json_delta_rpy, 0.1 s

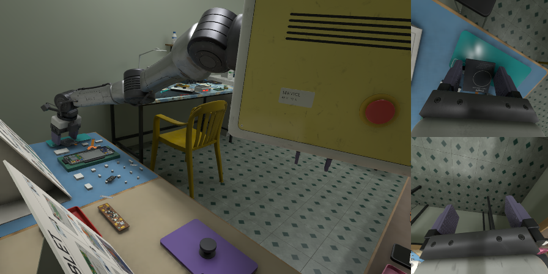R 448 -35 908, 0 0 -100, 0 -100 0, 94. L 167 908 878, 2 31 -95, 100 -5 0, 64. Base. Camera -499 28 1310, 87 34 -37, 40 -91 9

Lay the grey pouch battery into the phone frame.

{}
